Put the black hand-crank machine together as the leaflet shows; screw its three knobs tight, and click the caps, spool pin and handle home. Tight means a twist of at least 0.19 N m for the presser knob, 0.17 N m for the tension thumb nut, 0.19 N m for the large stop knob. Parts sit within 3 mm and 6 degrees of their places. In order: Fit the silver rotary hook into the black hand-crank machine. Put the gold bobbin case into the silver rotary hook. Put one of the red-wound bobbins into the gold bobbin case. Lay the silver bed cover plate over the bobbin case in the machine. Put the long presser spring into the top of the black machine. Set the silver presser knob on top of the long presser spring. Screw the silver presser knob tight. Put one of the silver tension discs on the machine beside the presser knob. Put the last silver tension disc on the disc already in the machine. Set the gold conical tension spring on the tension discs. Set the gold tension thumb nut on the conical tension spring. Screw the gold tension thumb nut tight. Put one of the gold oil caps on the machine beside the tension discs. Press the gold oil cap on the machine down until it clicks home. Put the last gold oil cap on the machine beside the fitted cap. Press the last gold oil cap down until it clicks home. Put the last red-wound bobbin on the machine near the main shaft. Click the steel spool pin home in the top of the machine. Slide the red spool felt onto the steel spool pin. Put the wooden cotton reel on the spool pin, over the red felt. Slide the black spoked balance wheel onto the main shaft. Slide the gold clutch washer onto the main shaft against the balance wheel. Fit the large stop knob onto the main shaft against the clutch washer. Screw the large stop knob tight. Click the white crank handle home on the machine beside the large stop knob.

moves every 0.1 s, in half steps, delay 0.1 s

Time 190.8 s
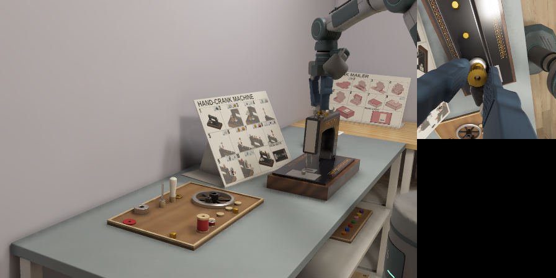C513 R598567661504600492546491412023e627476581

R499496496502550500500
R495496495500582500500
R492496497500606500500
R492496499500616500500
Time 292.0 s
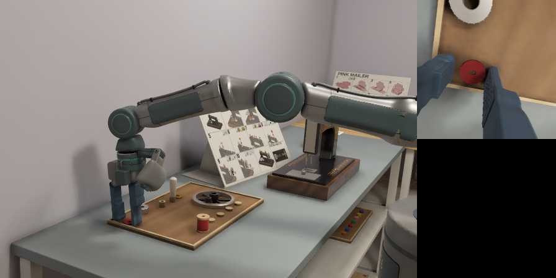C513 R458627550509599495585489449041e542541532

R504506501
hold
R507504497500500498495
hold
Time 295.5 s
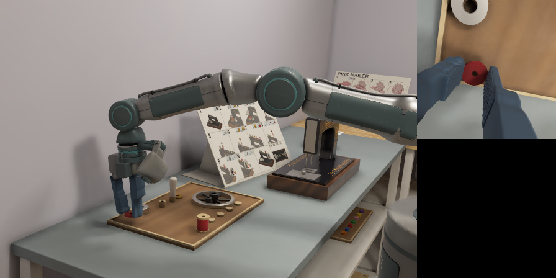C513 R460618551510599494585489448030e544533533

R547430532500510500500
R567444550500512500500
R581454562500516500500
R595466573500518500500
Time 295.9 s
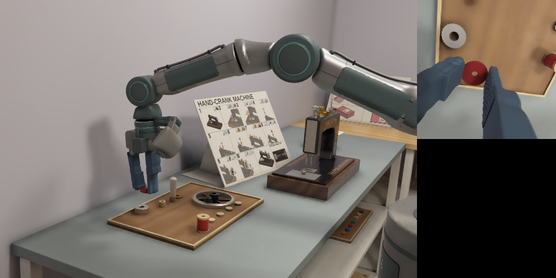C513 R472606561509599493580489441030e553512537

R601474578500520500500
R605478578500520498500
R603480578500520498500
R599478575500516498500
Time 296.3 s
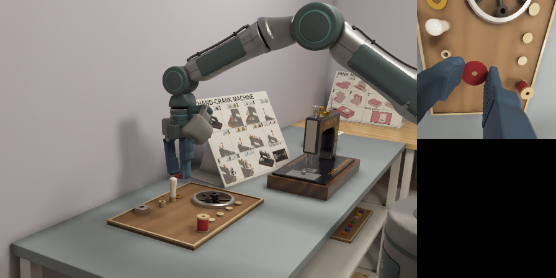C513 R493602578507599492570489430030e566497545

R592476570500514498500
R578476558500510498500
R561478545500506498500
R543480532
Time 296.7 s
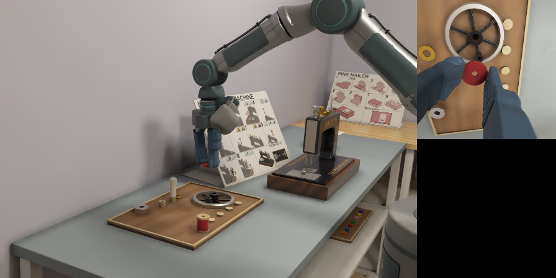C513 R510598591507599491564488424030e576490551

R527484519
R515490509502500500500
hold
hold
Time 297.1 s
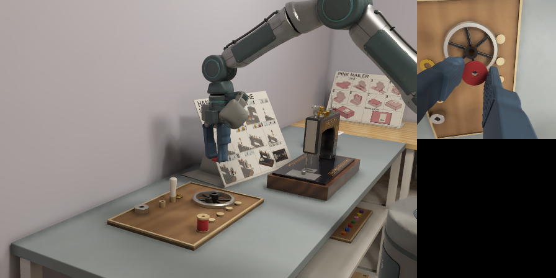C513 R513596594507599491564489424030e578488552

hold
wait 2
R499496496
hold
hold
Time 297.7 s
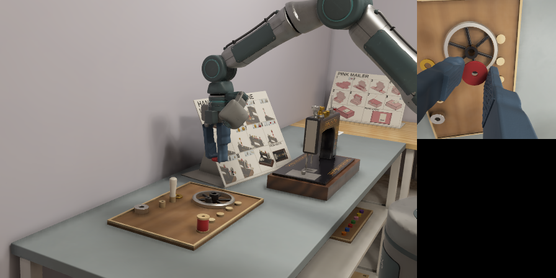C513 R513596594507599491564489424030e578488551

hold
B500499500
B497491500
B491478500
B484463500
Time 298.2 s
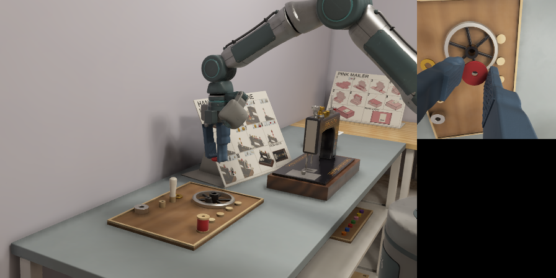C513 R513596595507599492564489424030e580488555

B481453500
B480451500
B482455500
R499498496 B486466500
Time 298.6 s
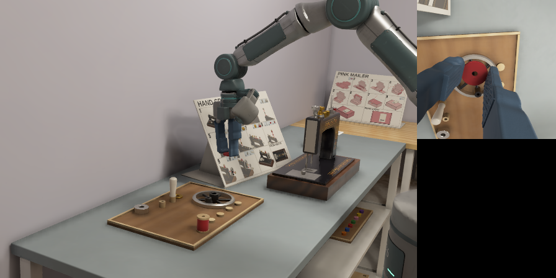C513 R524596614507599491564489424030e591488573

B492481500
hold
hold
hold
